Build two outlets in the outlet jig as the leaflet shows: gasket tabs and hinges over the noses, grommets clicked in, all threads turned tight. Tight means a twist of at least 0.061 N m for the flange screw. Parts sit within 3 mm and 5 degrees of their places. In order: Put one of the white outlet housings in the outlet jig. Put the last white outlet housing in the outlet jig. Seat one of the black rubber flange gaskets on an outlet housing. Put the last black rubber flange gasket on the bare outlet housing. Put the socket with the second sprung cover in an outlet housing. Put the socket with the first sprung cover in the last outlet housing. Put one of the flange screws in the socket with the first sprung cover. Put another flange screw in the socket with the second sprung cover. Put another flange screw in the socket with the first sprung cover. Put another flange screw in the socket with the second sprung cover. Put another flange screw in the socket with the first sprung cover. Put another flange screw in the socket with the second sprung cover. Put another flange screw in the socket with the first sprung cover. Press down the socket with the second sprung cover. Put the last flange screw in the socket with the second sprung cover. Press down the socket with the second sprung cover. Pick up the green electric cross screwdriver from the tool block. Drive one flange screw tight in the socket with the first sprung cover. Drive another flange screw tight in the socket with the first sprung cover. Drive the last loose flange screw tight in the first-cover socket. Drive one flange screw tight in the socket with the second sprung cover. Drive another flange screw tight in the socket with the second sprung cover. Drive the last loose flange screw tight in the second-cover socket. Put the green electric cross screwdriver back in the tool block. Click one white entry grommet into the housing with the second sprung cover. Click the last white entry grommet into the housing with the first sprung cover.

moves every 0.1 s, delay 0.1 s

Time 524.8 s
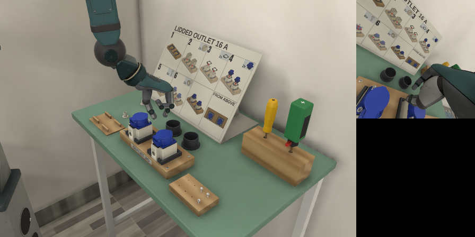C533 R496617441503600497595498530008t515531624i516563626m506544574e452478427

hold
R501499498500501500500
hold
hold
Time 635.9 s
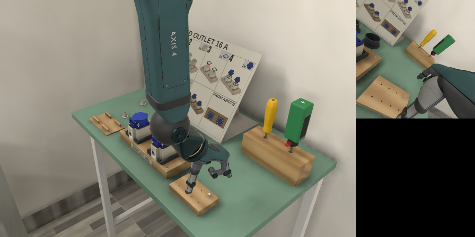C533 R528632390500600500587500549070t516490624i515605624m507543574e493492366

R500501500t499509501i500495502
R499506500496493497500t500514502i500489502
R499512501493487494500t500514501i500489501
R499515501493488495500i500488500
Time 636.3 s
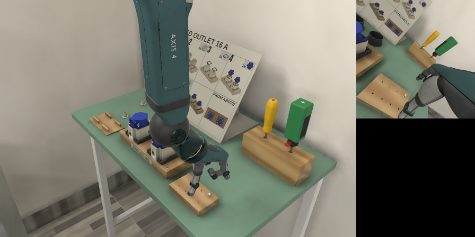C533 R528634390503600496583499556058t515497624i515597626m507543574e493493366

R500515501496493497500i500490500
R499510500498497499500i500488500
Rt500501498i500488500
Rt500509500i500489500
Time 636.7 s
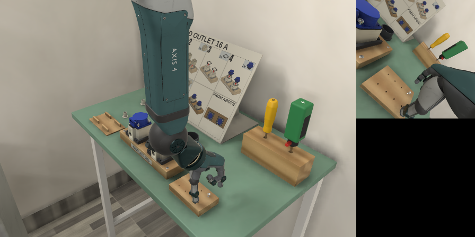C533 R528639390508599491577500563045t516504625i515583626m507543574e494499368

Rt500512500i500488500
Rt500511500i500488500
Rt500509500i500487500
Rt500509500i500494500
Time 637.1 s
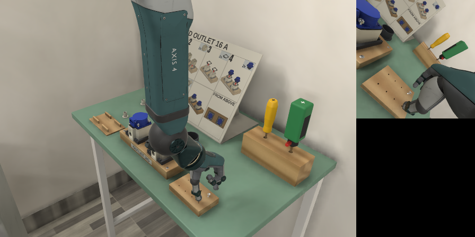C533 R528639390508599491577500563026t515515625i515569626m507543574e494499368

Rt500510500i500495500
Rt500511500
Rt500503499i501494499
Rt501515495i503483494m500500498
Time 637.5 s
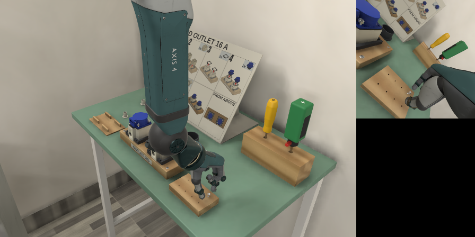C533 R528639390508599491578500563011t515527625i515563626m507543574e494499368

Rt500504499i501497499m499500500
Rt501514496i502490496m500500498
Rt502519493i503486493m500500497
Rt499497502i498509502m500500501
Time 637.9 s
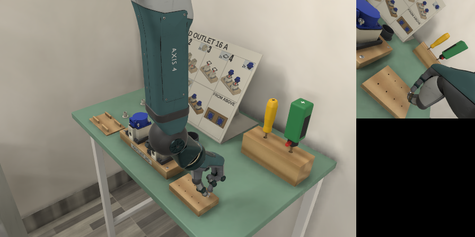C533 R528639390508599491578500563000t516537622i518551622m506544573e494499368

Ri498512504
R500501500
R501504501i497504501
R501506501
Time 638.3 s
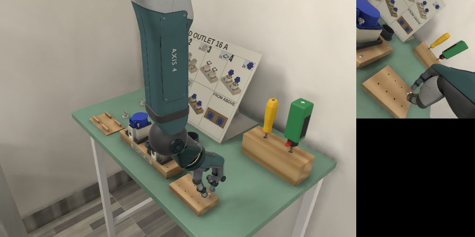C533 R528639390508599491578500563005t515533624i517561625m506543574e494499368

R500505500i499501500
R500503500500500499500
hold
hold
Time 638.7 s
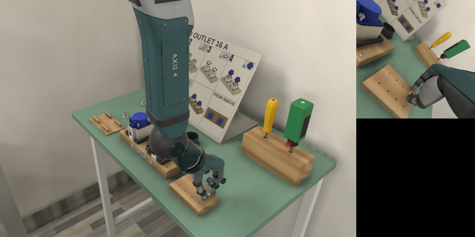C533 R528641390508599491577499563006t515532624i516562625m506544574e494501368

R499500500
R499499499
hold
hold
hold
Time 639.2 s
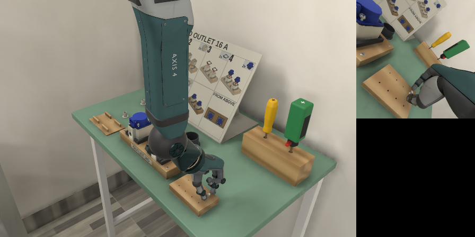C533 R528641390509599491577499563006t515532624i516562625m506544574e494501368

Rt500505500i500495500
hold
Rt500505500i500495500
Rt500501500i500499500
Rt500501500i500499500m500500499
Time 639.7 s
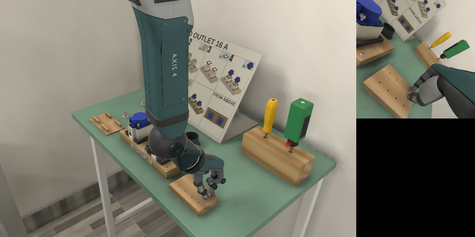C533 R528641390509599491577499563000t515536624i516557626m506544574e494501368

Ri500498499
hold
Rt500502500m500500499
Rt500502499
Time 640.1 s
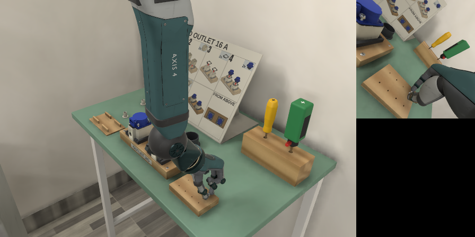C533 R528641390509599491577499563000t515536625i516556625m506544573e494501368

hold
hold
R500501500i500499500
hold
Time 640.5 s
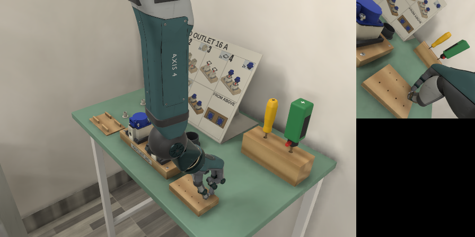C533 R528641390509599491577499563000t515537624i516557625m506544573e494501368

hold
hold
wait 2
R500499500
R500497500
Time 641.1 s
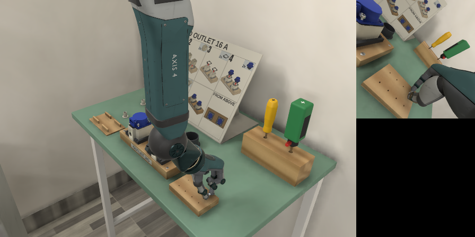C533 R528641390509599491577499563000t515537624i516557625m506544573e494501368

R500496500
R500494500
R500489500
R500485501500501501500
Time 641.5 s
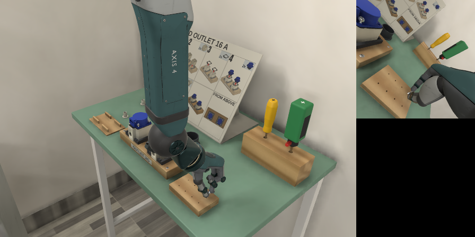C533 R528639390509599491577499563000t515537624i516557625m506544573e494500368

R500485504502506507500
R499486508505516515500
R499489511507524521500
R497492514506529524500
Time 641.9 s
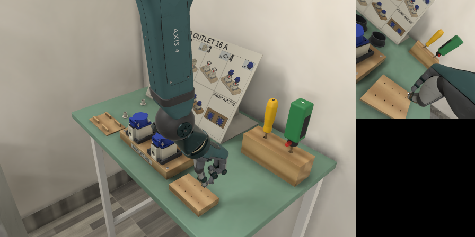C533 R527633392492600496586509550000t515537624i516557625m506544573e492492367

R496493515504532524500
R495493515502534524500
R494493515499535523500
R493494515497535521500
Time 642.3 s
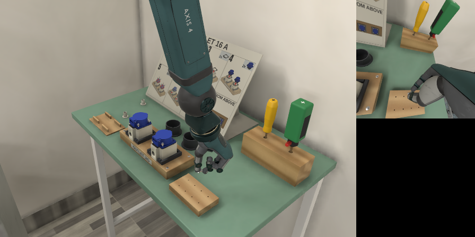C533 R523629399458590513591541505000t515537624i516557625m506544573e490489368

R491493516494535519500
R490492517491536519500
R489492519487536517500
R487491520484535515500
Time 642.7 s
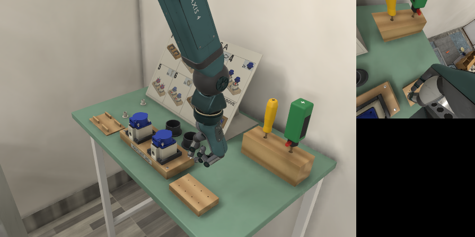C533 R519626407446579531564562454000t515537624i516557625m506544573e488491373

R487490521481534512500
R486490522478533510500
R487489523476531507500
R488489523475528504500
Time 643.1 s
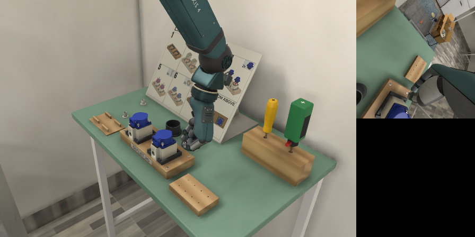C533 R513621417451580534520548415000t515537624i516557625m506544573e485498380

R488492522476524502500
R490497519478519500500
R493504513484513500500
R495512506492506500500
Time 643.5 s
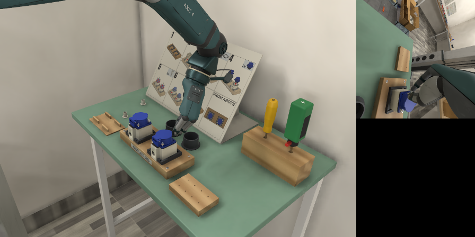C533 R508619426460590519488516402000t515537624i516557625m506544573e480513389

R497512502
R500506500500500500500
R501502500500500500500
hold
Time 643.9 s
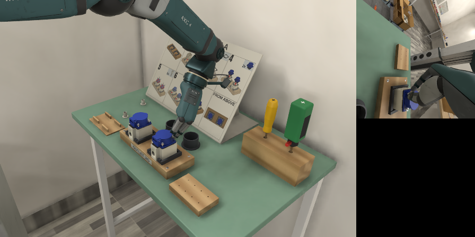C533 R507622427461591516485511402000t515537624i516557625m506544573e479522390

hold
R499502499496505498500
R498503500492510495500
R498503501
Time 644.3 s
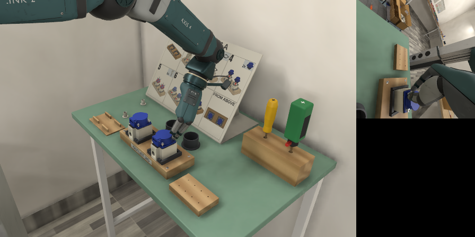C533 R507623426464592514480507402000t515537624i516557625m506544573e478524390

R499503500498502499500
R500503499
R500503500
R500504501
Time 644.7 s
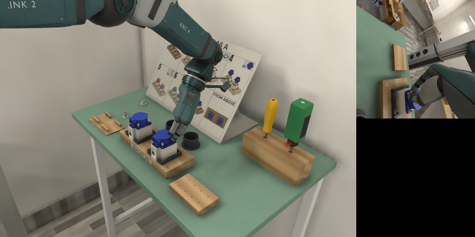C533 R506624427466593512476504403000t515537624i516557625m506544573e478527391

R499505500
hold
hold
hold
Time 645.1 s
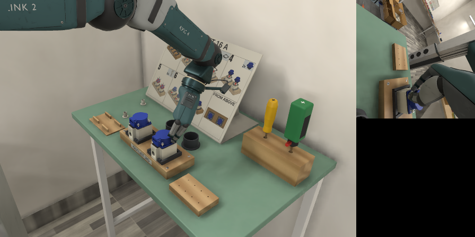C533 R506626427466593512476504403000t515537624i516557625m506544573e478529391

Rt500501500i500499500
R500500501t500501500i500499500
Rt500498500i500502500
Rt500497500i500503500
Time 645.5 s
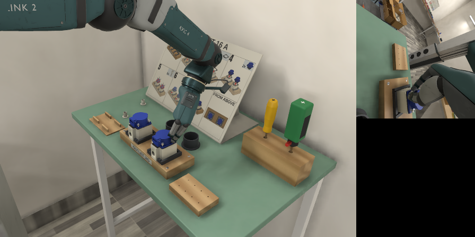C533 R506626427466593512476504403000t515537624i516557626m506544573e478529391

hold
hold
R502500499m500500501
R505500498
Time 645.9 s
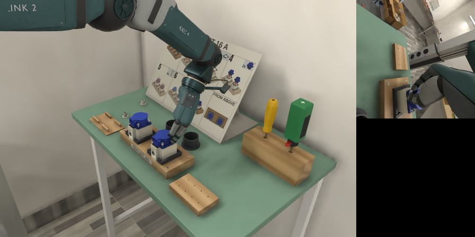C533 R506626427466593512476504403003t515534624i516560626m506544573e477529391

R506501498501500500500t500499500m500500501
R504501499m500500501
R501501500500500500500
hold
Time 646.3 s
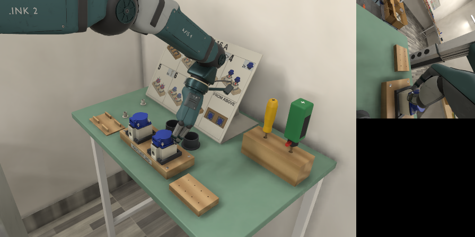C533 R508626426466593514476505403004t515533624i516560626m506544574e478530390

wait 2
Rt500504500i500494500
R500500499
Rt500504500i500494500
Rt500504500i501494499
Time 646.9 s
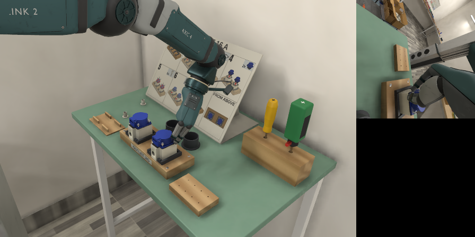C533 R508626426466593513476505403000t515535624i516556626m506544574e478531390

Rt500504500
Rt500504500
Rt500504500
Rt500501500
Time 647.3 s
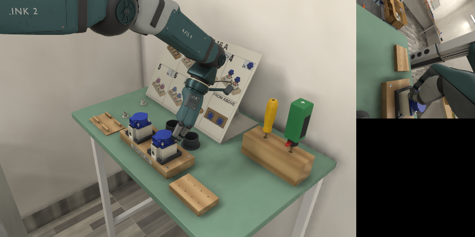C533 R508626426466593513476505403000t515539624i517552625m506544574e478531390

Rt500501499m500500499
Rt500501499i500497499
R500500501
R499500501m500500499
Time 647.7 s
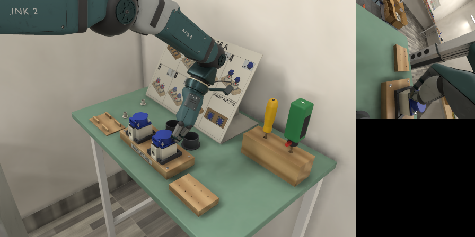C533 R508626426466593513476505403000t515539624i517552625m506544574e478531390

hold
R499500501
R499500501
hold
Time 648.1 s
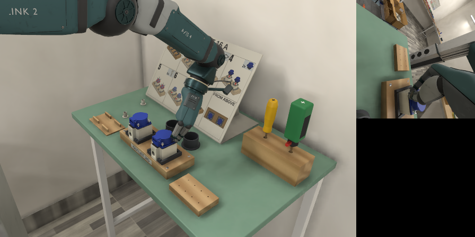C533 R508626427466593513476505403000t515539624i517551625m506544573e478531390

hold
hold
R507489497502499501500i500499500
R515480496507496502500t501500500i500502501
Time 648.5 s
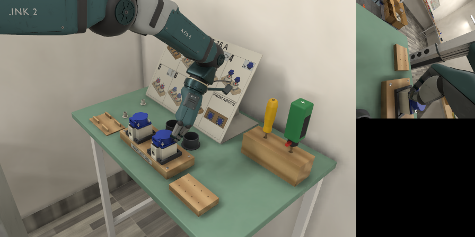C533 R508626427466593513476505403000t515539624i517551625m506544573e478531390

R515484496517486502500t500495500i499507500m500500501
R512493496527475500500t500492500i498514501m500500502
R510496498531466498500i499510499
R510495498530461495500
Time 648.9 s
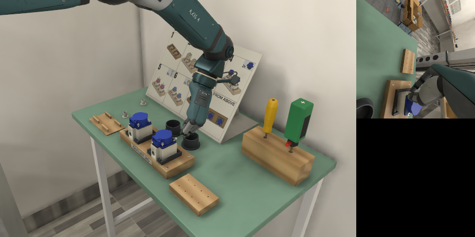C533 R514621426459587528496529404000t515535624i516557626m506544573e482513387

R510495500528459492500
R510495501524458488500
R509495501521457485500
R509495501517456482500
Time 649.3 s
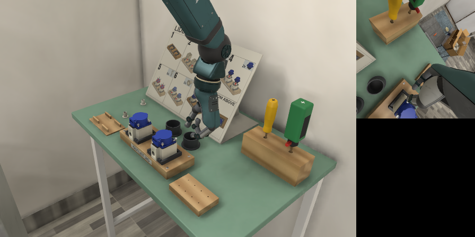C533 R518618425447578533552560440007t515531624i516563625m506544575e483495381

R509495501514456480500
R509495502510456478500
R507495502507458476500
R506495502504461475500
